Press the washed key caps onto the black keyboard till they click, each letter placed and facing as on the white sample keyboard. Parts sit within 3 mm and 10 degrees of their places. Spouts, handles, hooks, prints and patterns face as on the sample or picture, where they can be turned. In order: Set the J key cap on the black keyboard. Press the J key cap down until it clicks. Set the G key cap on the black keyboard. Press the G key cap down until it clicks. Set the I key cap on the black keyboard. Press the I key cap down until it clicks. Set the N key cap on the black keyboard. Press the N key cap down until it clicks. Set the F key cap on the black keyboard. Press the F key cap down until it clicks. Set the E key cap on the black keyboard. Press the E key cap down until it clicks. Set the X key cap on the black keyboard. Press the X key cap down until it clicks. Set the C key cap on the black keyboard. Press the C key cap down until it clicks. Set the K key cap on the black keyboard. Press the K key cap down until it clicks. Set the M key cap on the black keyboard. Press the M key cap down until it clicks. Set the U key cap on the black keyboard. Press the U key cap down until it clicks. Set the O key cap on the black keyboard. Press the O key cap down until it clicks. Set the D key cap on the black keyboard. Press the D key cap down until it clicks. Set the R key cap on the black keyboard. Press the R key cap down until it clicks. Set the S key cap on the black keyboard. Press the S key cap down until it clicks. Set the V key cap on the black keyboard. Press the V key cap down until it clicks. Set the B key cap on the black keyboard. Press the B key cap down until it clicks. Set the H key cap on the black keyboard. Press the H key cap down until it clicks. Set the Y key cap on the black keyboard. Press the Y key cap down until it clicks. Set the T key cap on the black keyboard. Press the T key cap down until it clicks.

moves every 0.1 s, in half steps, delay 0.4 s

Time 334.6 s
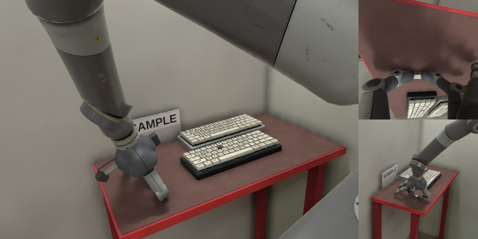C523 R475612400524593527449488585015t500478658i530624658m500516660r470624658e479478313

Rr500498502
R500496500
R500488500500498502500
R500482500497498506500
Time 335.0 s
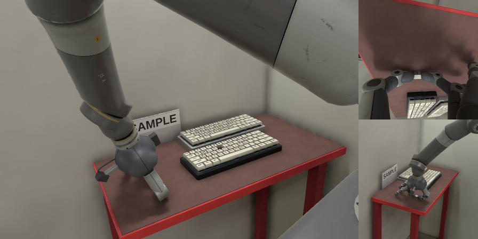C523 R475612400524593527449488585015t500479658i530619662m500516660r470620661e479478313

R502482500491498515500
R504488501488498522500
R506492503485498526500
R504496503483496527500
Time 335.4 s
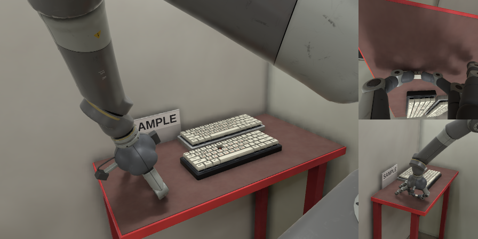C523 R475610400522594527448488585015t500479658i530618662m500516660r470618663e480477313

R504498503484496530500
R504500501484496530500e572468574
R504498501484496530500e565480567
R504500503482496529500e563488566
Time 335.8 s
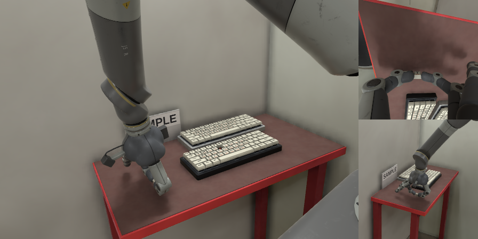C523 R475608399506598518449488585015t500479658i530618662m500516660r470618663e490467323

R504500503482496531500
R504500503482496531500
R504500503484496530500
R502500500484496530500
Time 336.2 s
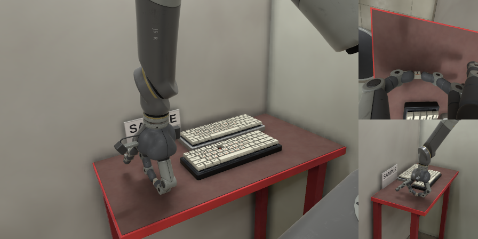C523 R475608399485599507449486585015t500479658i530618662m500516660r470618663e505460338

R502502500482494529500e550518558
R504502503482494529500
R502504502482496531500
R502504500484496532500
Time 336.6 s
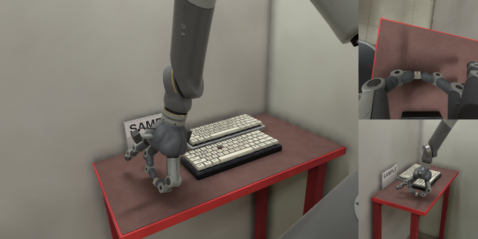C523 R476608400464593495449485585015t500479658i530618662m500516660r470618663e520460353

R504506501485496528500
R502510502488496522500
R500516500491498515500
R500518498495500507500
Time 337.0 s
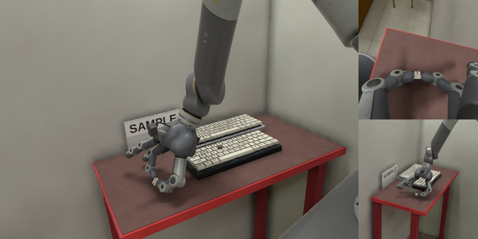C523 R476608400445582482449484584015t500479658i530618662m500516660r470618663e530465365

R500512498497500504500
hold
hold
hold
